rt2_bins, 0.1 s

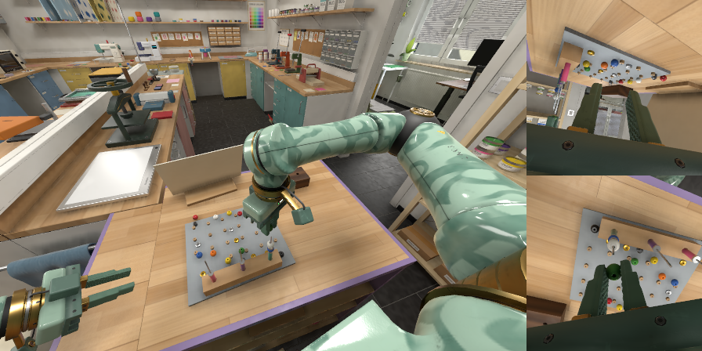R 345 -149 192, 0 0 -100, -40 92 0, 16. L 402 185 111, 21 -79 -57, 97 26 -1, 30. Base. Head -25 41. Camera 136 -35 553, 69 -32 -65, -43 -90 0

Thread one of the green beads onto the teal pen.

0 128 128 127 128 128 128 254 128 128 128 128 128 128 185 128 128 128 128 128
